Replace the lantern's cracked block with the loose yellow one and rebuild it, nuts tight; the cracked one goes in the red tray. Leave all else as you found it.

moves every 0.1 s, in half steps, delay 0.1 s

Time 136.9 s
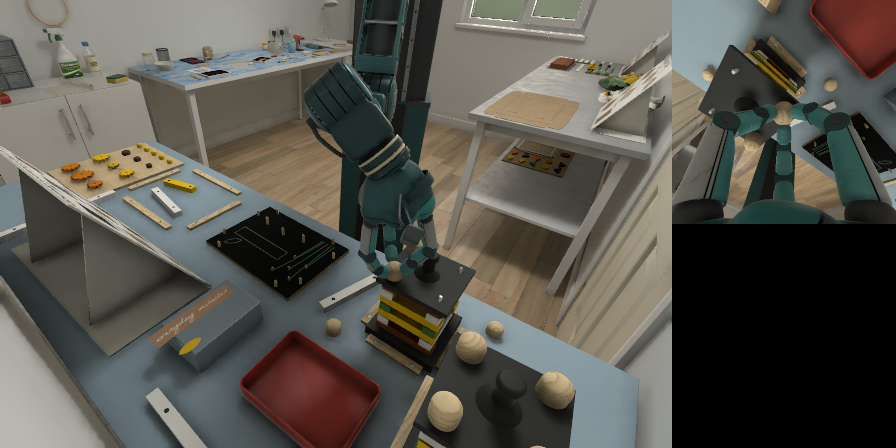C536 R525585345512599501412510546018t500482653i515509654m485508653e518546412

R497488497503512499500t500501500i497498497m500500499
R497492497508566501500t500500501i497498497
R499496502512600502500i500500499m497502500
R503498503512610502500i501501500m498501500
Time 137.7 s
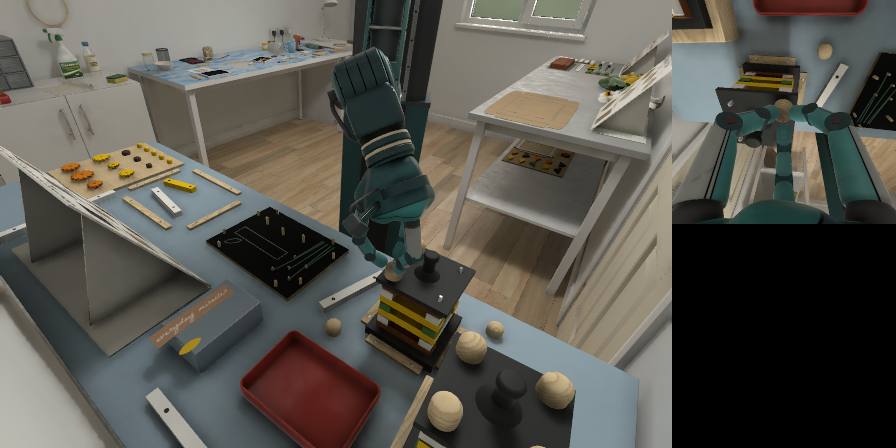C536 R524583345512599502468502595016t500484653i514508652m486508652e523551421

R502518501500486500500
R501512503494432500500
R499508502488398498500t500500499i500500501m502499499
R500508500486388497500t500501498m503498498
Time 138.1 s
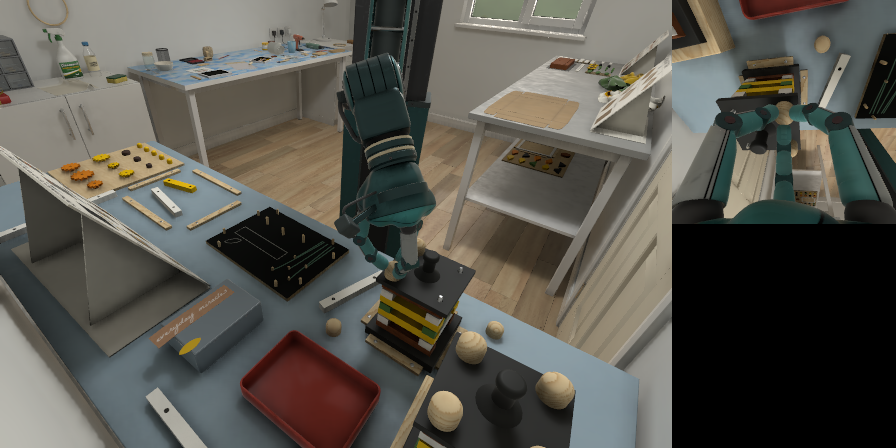C536 R525585345512599502465503593017t500483653i514508652m485509653e523551421

R500508500488386498500t500502497m504497497
R500506500488386498500t500503497i499499501m505497497
R498498499489412496500t500505498i497498500m506497498
R498488499495454496500t500507499i495497498m506497499
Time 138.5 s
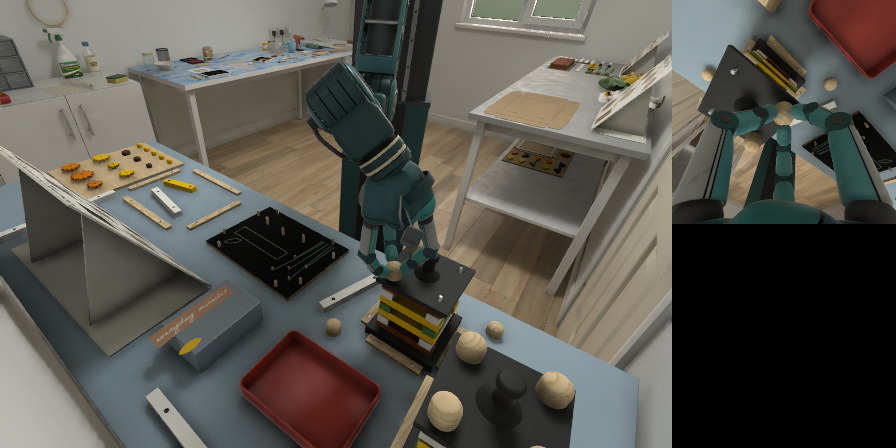C536 R525585345511599502408510537018t500482652i516509654m486508652e518546412

R498486499503510499500
R498492499508566501500t500499503i498499497m498501502
R500498500512600502500t500496502i501501499m494504502
R502498501512610502500i502501501m492504503
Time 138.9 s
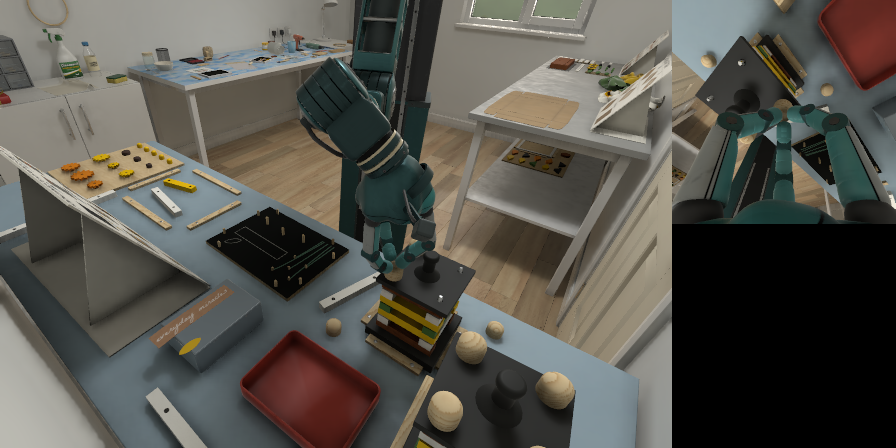C536 R524583345512599502409510540008t500488651i511507652m489506652e518546412

R502498501512610502500i502501501m497501500
R502500501512610502500m501499500
R503506499508586501500m503498499
R503516499504542501500
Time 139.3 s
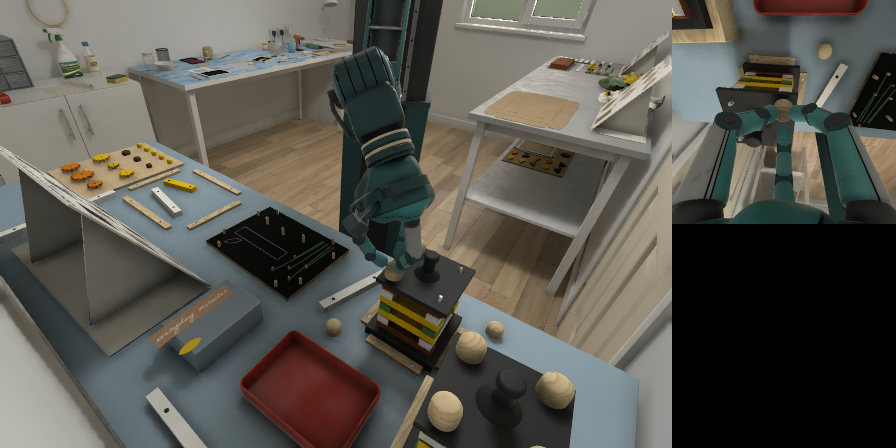C536 R524583345512599502468502595017t500484653i513508652m484509653e523551421

R502518501500486500500
R501510503494432500500m501499499
R499508502488398498500i500500501m503499499
R500508500486386497500t500501499m504498498
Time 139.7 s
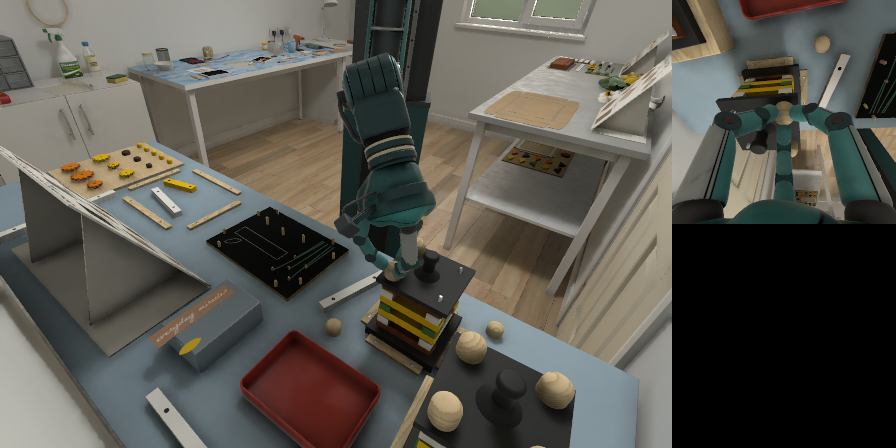C536 R525585345512599502474502596017t500484653i514508652m485509653e523551421

R500506500486386497500t500503498m505497497
R500506500488386498500t500504498m506497497
R500500500491412497500t500506498i498499500m506496498
R498490499495456496500t500508498i496498499
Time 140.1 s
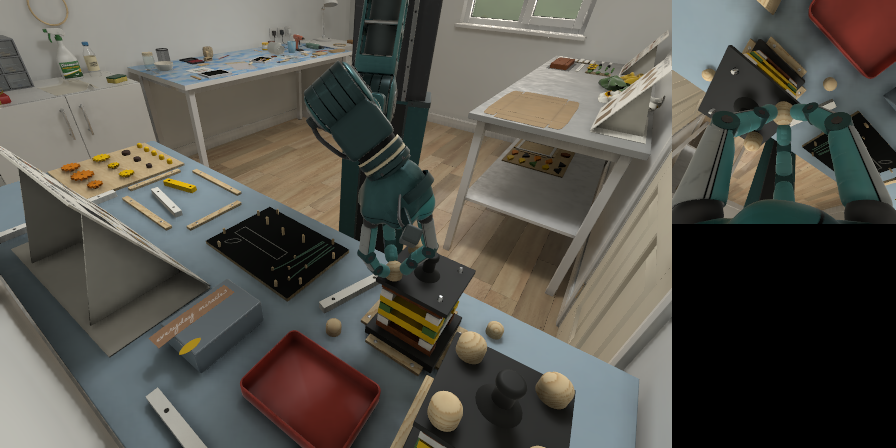C536 R525585345511599501407510537018t500482653i515509653m486508652e518546412

R498486499503510499500
R498490499508564501500t500499500i498499498m499501500
R500498500512600502500t500495502m495503502
R502500501512610502500i502501500m493504503
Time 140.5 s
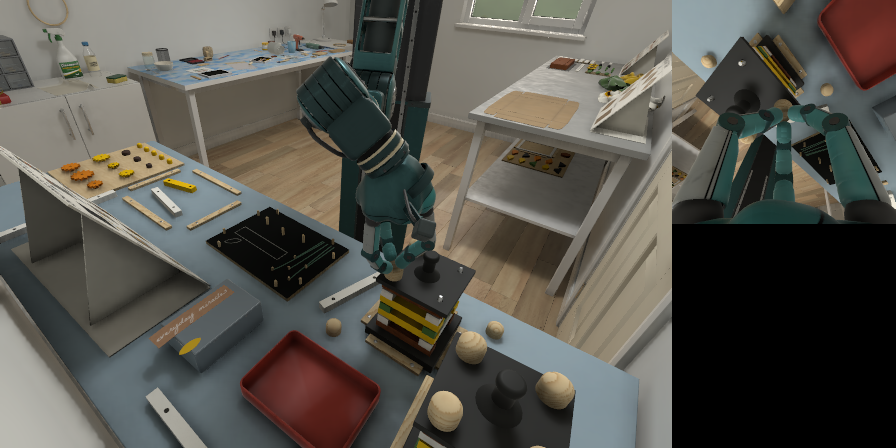C536 R524583345512599502409510540008t500489651i512507653m490506651e518546412

R502500501512610502500m497501501
R502500501512610502500m501500500
R501498498508584501500t500500499m502499499
R501498498504540499500
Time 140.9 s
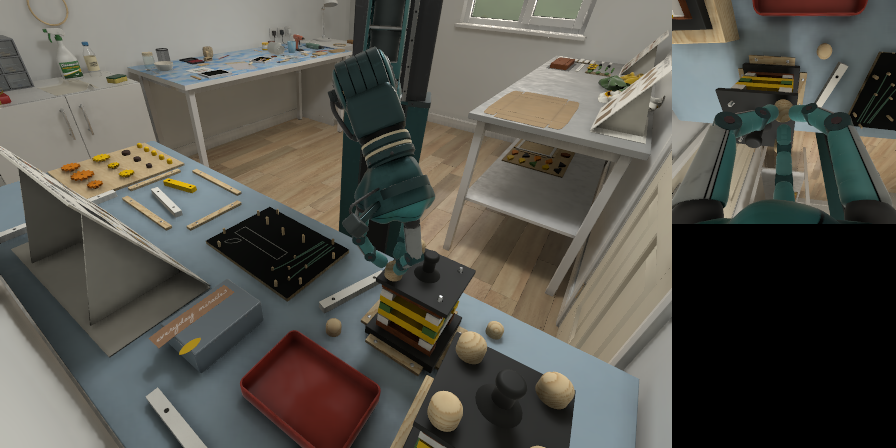C536 R524583345512599502469502595017t500484653i514508652m484509653e523551421

R500500500502510501500
hold
hold
R502512501
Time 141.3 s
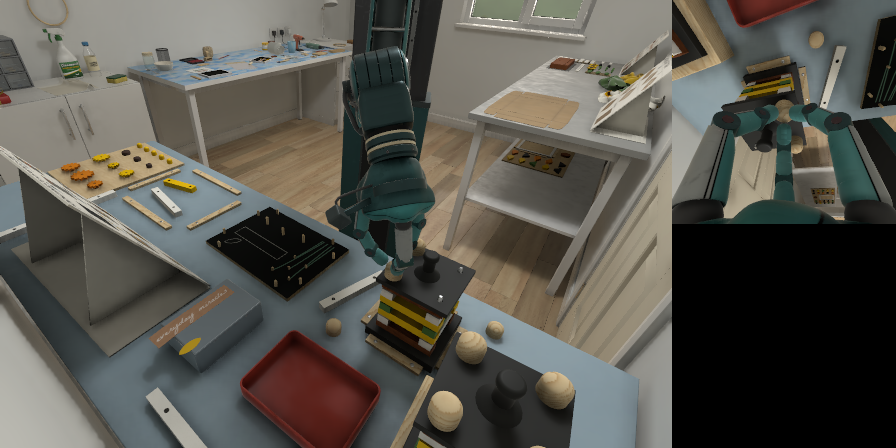C536 R524583345512599502486500599016t500484652i514508652m486508653e524551421

R504520501500492500500
R501516503496454499500
R499508502490412498500m502499500
R498508499486394497500t500501500m503498499
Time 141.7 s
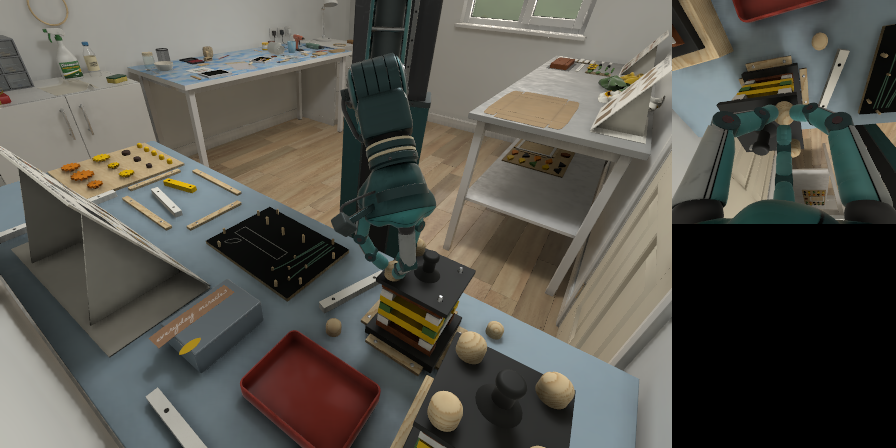C536 R525585345512599502472502596017t500483652i514508652m485509653e524551421

R499506497486388497500t500503501i499499501m505497499
R500506500488388498500t500505501i498499500m506496498
R500504500488396498500t500507500i497498500m508496497
R498496499492434497500t500508498i496498498m509495496
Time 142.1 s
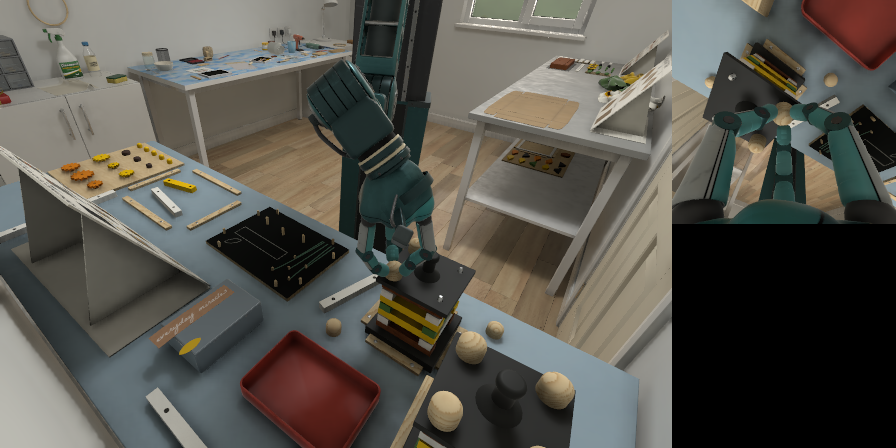C536 R525585345511599501412510546018t500483654i515509653m485509653e519547414

R497488501499482497500
R496490501506540500500
R497496501512586502500t500497497i502501500m498501500
R500500500514606503500t500491498m494504502
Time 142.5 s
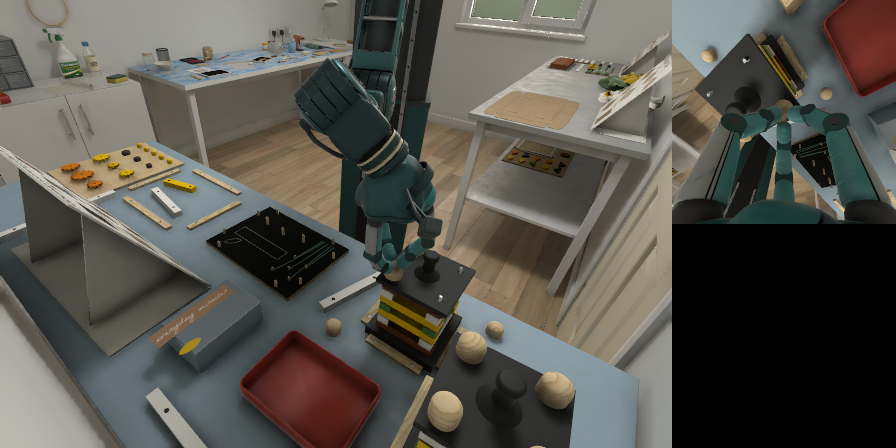C536 R524583345512599502406511532008t500489653i511507652m490506651e518546411

R502500501512610502500t500489498m493504502
R503500499512612502500t500497501m498501501
R503502499512602502500t500502502
R502510501506564500500t500504502
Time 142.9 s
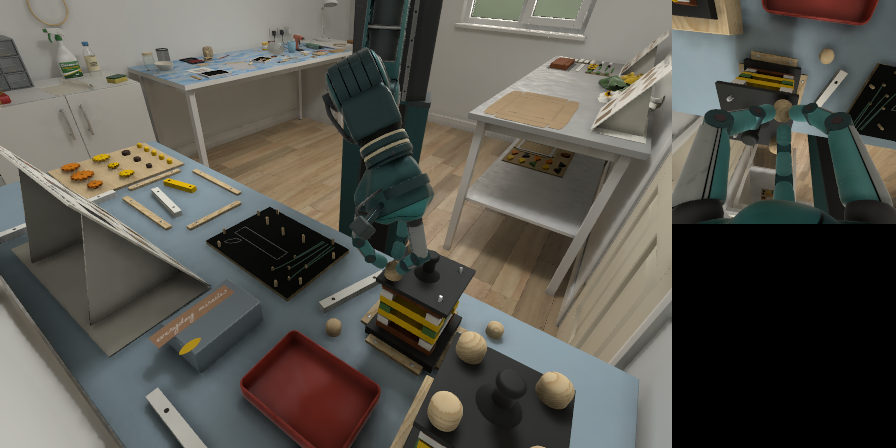C536 R524583345512599502459503591020t500480651i514508652m485509653e522551420

R502516501500516500500t500503501
R501514503496458501500
R499508502491412501500m502499499
R500508500487390500500t500502500i499500501m504498499
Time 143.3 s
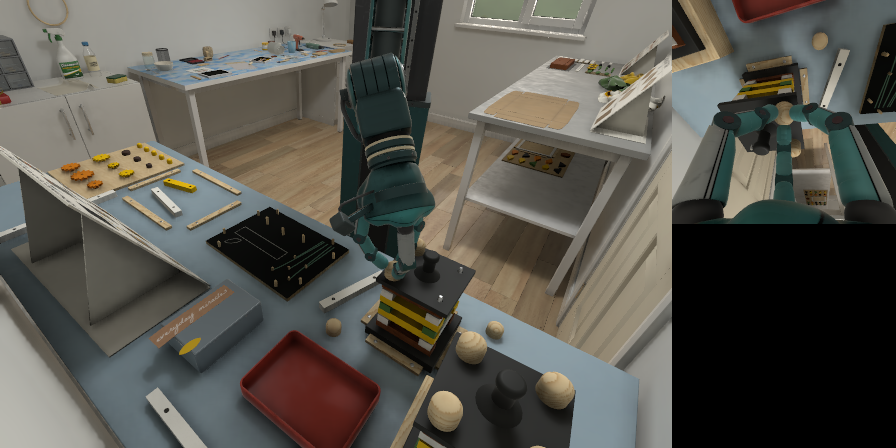C536 R525585345512599501473502596018t500483653i514508652m484509653e524551422

R500506500486386497500t500503499m506497498
R500506500487386495500t500505498i498499501m507496497
R500504500489394496500t500506497m509495497
R498496499492432497500t500507496i497498499m509495496
